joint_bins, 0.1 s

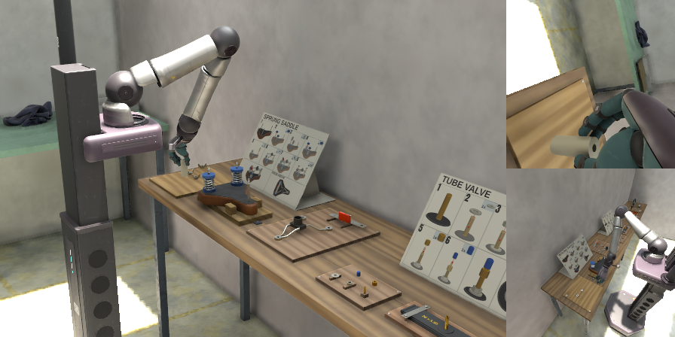R joints 17 67 34 125 -48 -18 -80, 365 223 121, 43 18 -88, -39 92 0, 19, tips 15 27 124, 24 60 126, 7 61 125, -10 40 59, -21 40 54. Torso joints 892. Base. Camera -670 -1841 867, 52 79 -32, 83 -55 -1

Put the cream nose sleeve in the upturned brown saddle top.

146 120 137 134 124 135 133 12 128 128 128 128 128 128 128 128 128 128 129 127 128 129 127 128 128 128 128
